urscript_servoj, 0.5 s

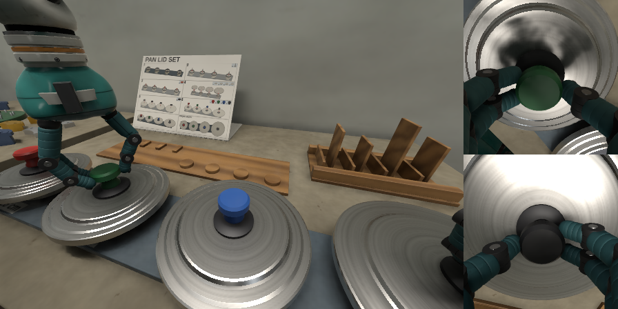R joints 121 62 -120 130 92 -53 -29, 344 -170 86, 0 0 -100, -38 92 0, 31, tips 0 -25 145, 12 24 147, -12 24 146. L joints 66 88 -63 134 -96 78 29, 335 292 84, 1 1 -100, 83 -55 1, 32, tips 0 25 145, 12 -24 147, -12 -24 147. Torso joints 467. Base. Head 19 29. Camera 193 30 235, 83 29 -48, 33 -94 0
servoj([2.1104, 1.0898, -2.0899, 2.2722, 1.6126, -0.9217, -0.5010]) # right
rq_move(191) # right
set_thumb([0.000, -0.025, 0.145]) # right
set_index([0.012, 0.024, 0.147]) # right
set_middle([-0.012, 0.024, 0.146]) # right
servoj([1.1589, 1.5395, -1.0965, 2.3304, -1.6678, 1.3563, 0.5109]) # left
rq_move(191) # left
set_thumb([0.000, 0.025, 0.145]) # left
set_index([0.012, -0.024, 0.147]) # left
set_middle([-0.012, -0.024, 0.147]) # left
set_torso([0.467])
set_base([0.000, 0.000, 0.0000])
set_head([0.3357, 0.5063])

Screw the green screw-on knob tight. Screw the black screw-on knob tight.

servoj([2.1356, 1.0876, -2.1125, 2.2801, 1.6140, -0.9054, 0.5803]) # right
rq_move(221) # right
set_thumb([0.000, -0.011, 0.140]) # right
set_index([0.012, 0.011, 0.143]) # right
set_middle([-0.012, 0.012, 0.143]) # right
servoj([1.1885, 1.5497, -1.1253, 2.3445, -1.6675, 1.3456, -0.5465]) # left
rq_move(220) # left
set_thumb([0.000, 0.010, 0.140]) # left
set_index([0.012, -0.013, 0.144]) # left
set_middle([-0.012, -0.012, 0.143]) # left
set_torso([0.466])
set_head([0.3330, 0.5054])
